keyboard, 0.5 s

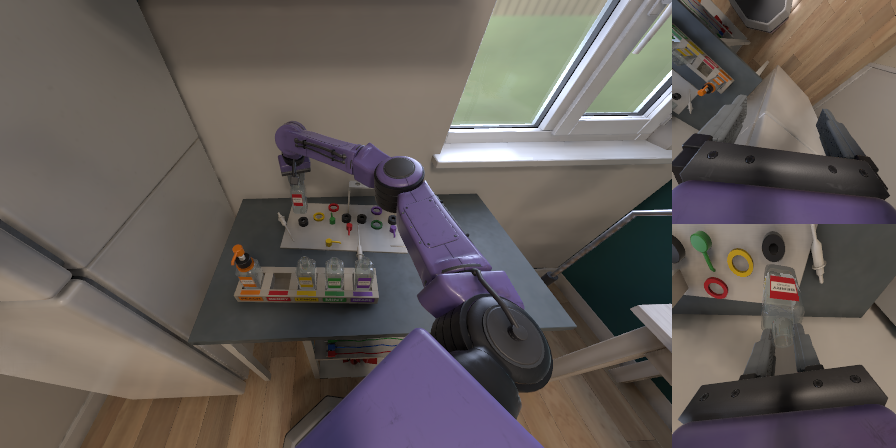R -143 475 672, -10 93 35, -96 0 -29, 27. L -399 120 26, 0 100 0, -79 0 -61, 94. Base. Head -38 46. Camera 653, 0 72 69, 100 0 0

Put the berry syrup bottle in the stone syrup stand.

R> a17 r25 s139 k2 q1 l2 x5
